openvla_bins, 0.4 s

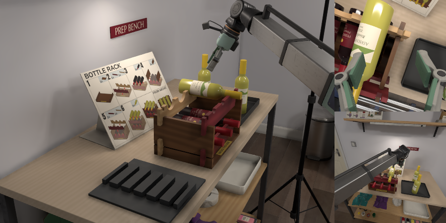R 165 -177 1415, -47 79 40, 13 -38 91, 73. Camera 642, 0 -93 -38

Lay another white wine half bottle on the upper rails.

130 113 154 128 103 77 195
